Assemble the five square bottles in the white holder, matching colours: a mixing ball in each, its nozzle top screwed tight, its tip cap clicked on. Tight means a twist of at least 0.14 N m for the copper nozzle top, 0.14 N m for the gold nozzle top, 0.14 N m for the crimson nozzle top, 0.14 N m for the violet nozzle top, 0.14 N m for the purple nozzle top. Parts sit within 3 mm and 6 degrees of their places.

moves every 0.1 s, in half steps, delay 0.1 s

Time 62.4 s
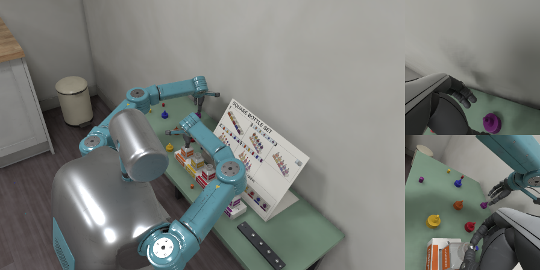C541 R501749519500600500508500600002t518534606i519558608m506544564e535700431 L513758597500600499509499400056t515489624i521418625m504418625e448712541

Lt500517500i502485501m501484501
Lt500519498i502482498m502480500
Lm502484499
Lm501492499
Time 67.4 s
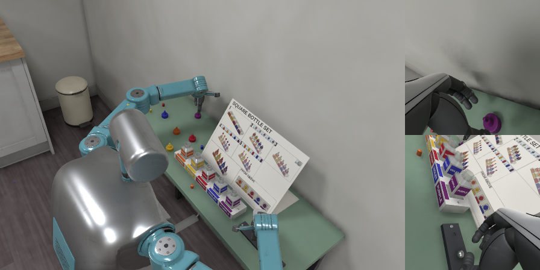C541 R563763423500600500524500597011t517528606i517565608m506543574e550716328 L513758597500600499509499400047t515484624i523422625m506422625e448712541

hold
R500518502
R500538502e503500504
R500542502
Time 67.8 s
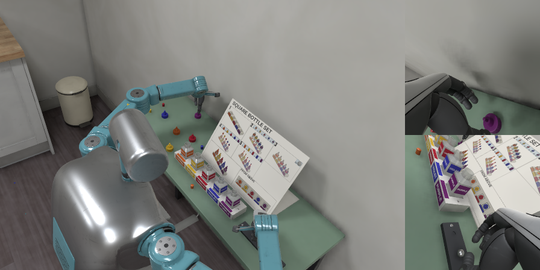C541 R563765423500600500525500597011t517528606i517565608m506543574e550717328 L513758597500600499509499400047t515484624i523422625m506422625e448712541

R500530500
R500516500
R500506500
hold
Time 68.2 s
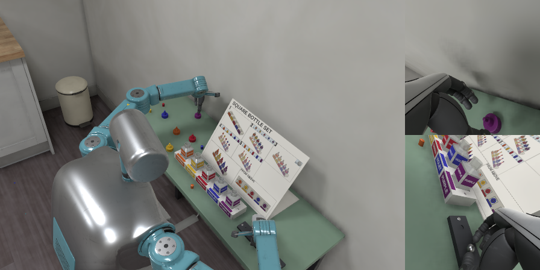C541 R563772424500600500525500597011t517528606i517565608m506543574e550717328 L513758597500600499509499400047t515484624i523422625m506422625e448712541

hold
R500502500t500502500i500497500
Rt500505500i500495500
hold
Ri500495500
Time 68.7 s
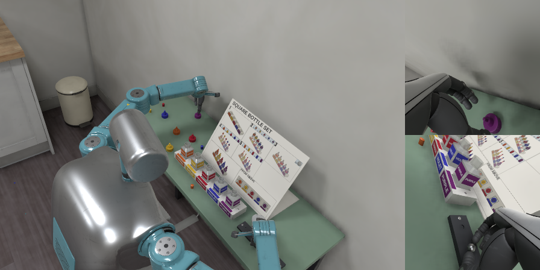C541 R563772424500600500525500597008t517530606i518563608m506543574e550717329 L513758597500600499509499400047t515484624i523422625m506422625e448713541

Ri500495500
Rt500502500i501495500
Rt500498500i500499499
Rt501501499i501498498m500500498
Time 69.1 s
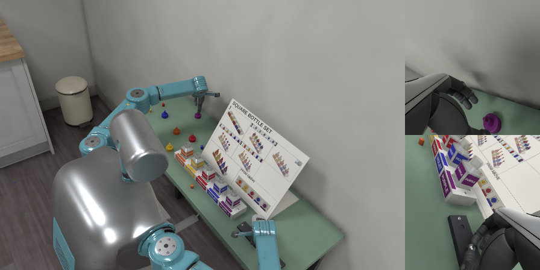C541 R563772424500600500525500597002t517533606i518558608m506543574e550717329 L513758597500600499509499400047t515484624i523422625m506422625e448713541

Rm500500497
Rt500504499i500497499m500500497
Rm500500497
Ri500496499m500500497
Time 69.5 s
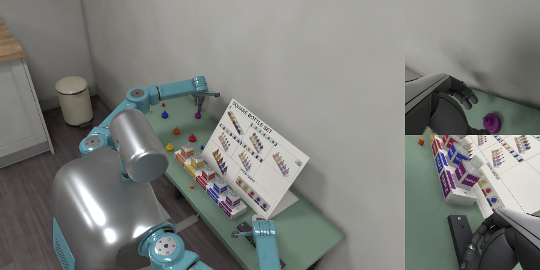C541 R563772424500600500525500597002t518533606i519558607m506543571e550717329 L513758597500600499509499400047t515484624i523422625m506422625e448713541

R500492500m500500497
R500482500m500500497
R500470500t501503498m500500497
R498460500
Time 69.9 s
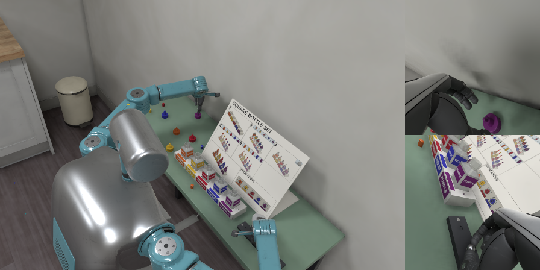C541 R563770424500600500525500597002t517534606i518557608m507543567e550717328 L513758597500600499509499400047t515484624i523422625m506422625e448713541

R495450505
R490444514m500501499
R479444534
R468448552
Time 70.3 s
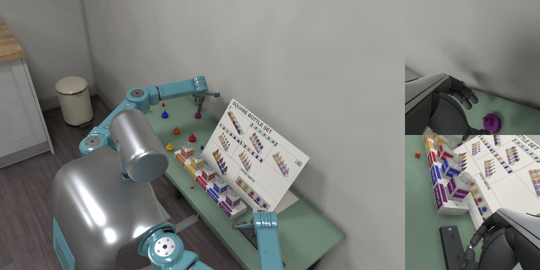C541 R562760425500600500525500597001t518534606i518557608m507544565e550715329 L513758597500600499509499400047t515484624i523422625m506422625e448713541

R457454568
R450458579
R445464586e536462593
R444470588e529462601
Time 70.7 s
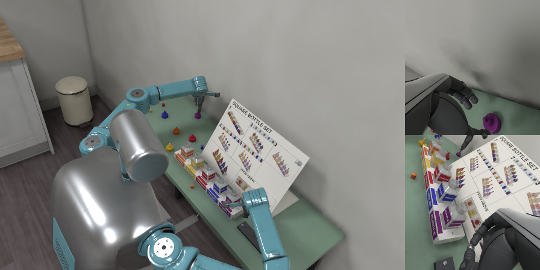C541 R554750439500600500525500597002t518534606i518557608m507544565e558709343 L513758597500600499509500400047t515484624i523422625m506422625e448713541

R442472591e522464606
R442476591e512466610
R442480593e502466611
R442480591
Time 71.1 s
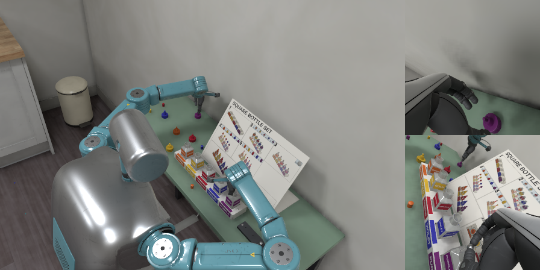C541 R541744458500600499525501597002t518534606i518557608m507544565e563701366 L513758597500600499509499400047t515484624i523422625m506422625e448712541

R442486591
R442488593502498502500
R440492593
R440496591e460484602
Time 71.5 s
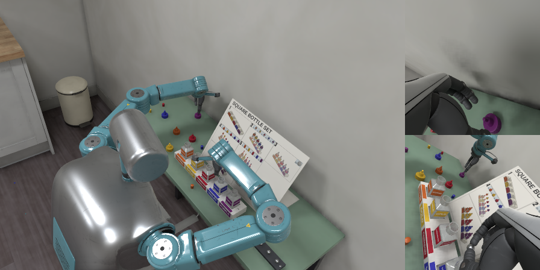C541 R529740478500600499525501597002t518534606i518557608m507544565e560696390 L513758597500600499509499400047t515484624i523422625m506422625e448712541

R444504588
R449512581
R458524566
R471532547
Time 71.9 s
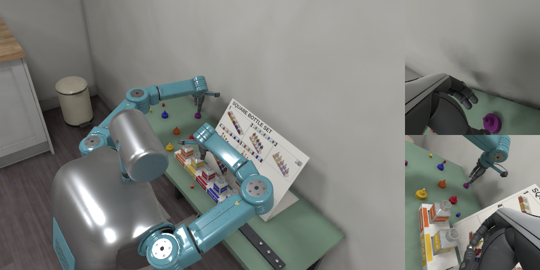C541 R516741496499600499525501597002t518534606i518557608m507544565e551694411 L513758597500600499509499400047t515484624i523422625m506422625e448712541

R486534527
R495528509
R498518500
R500506500
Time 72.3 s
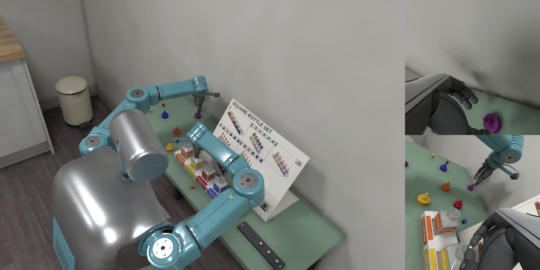C541 R512748503499600500525500597002t518534606i518557608m507544565e547698418 L513758597500600499509499400047t515484624i523422625m506422625e448712541

hold
hold
Rt499502499
R500502500t500501500i500499500
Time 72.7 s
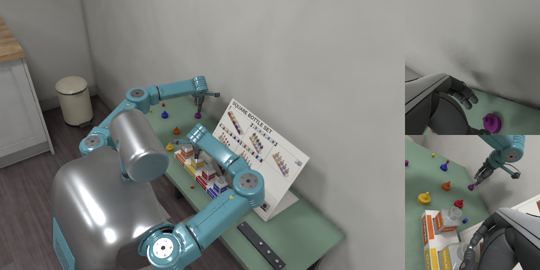C541 R512748503499600500525500597002t518534606i518557608m507544565e548699418 L513758597500600499509499400047t515484624i523422625m506422625e448712541

Rt500499500i500501500
Ri500501500
Rt500498499i500502499
Rt500497500i500502500
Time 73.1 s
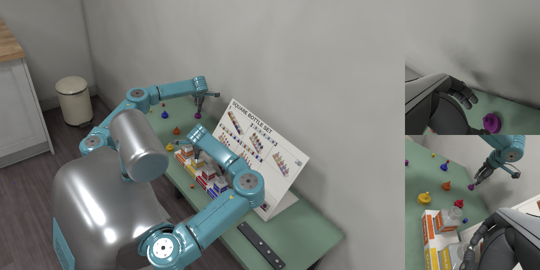C541 R512749503499600500525500597004t518533606i518559608m507544565e548699418 L513758597500600499509499400047t515484624i523422625m506422625e448712541

Rt500494501i499507499m500500502
Rt500497501i499506500m500499505
Rm500499507
R500498500i500501500m500500506
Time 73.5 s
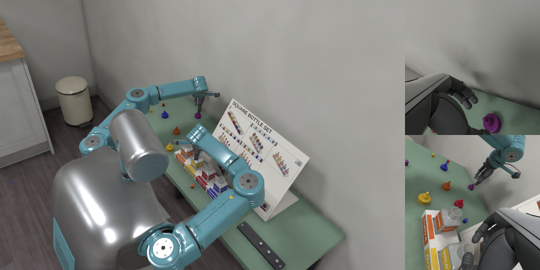C541 R512749503499600500525500597011t518528607i517565608m507544568e548699418 L513758597500600499509499400047t515484624i523422625m506422625e448712541

R500486500m500500504e494484501
R502470498
R508454487500502500500t499500500
R518446473500504500500m500500501
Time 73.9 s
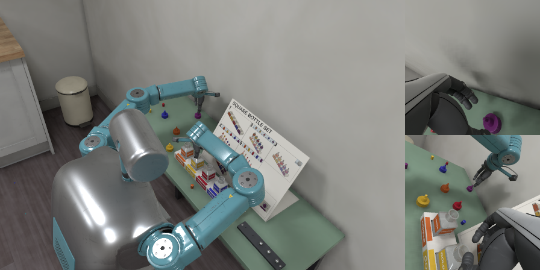C541 R512744503500600500525500597011t518528607i517566608m507543573e547696417 L513758597500600499509499400047t515484624i523422625m506422625e448712541

R532450450500504500500
R545464430500504500500
R555482416500504500500
R558498409498506500500e540502408
